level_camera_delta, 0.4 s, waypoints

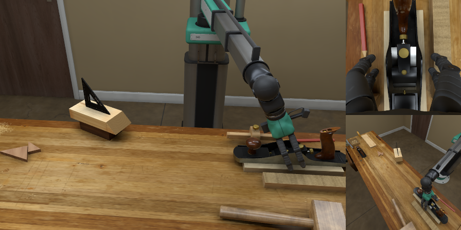R 373 640 816, 45 89 -3, -6 0 -100, 121, tips 19 -68 147, 18 68 147, -18 68 147, -18 -68 147. Camera 685, 0 53 85, 100 0 0

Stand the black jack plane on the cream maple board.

R500404500t500500500i500500500m500500500r500500500
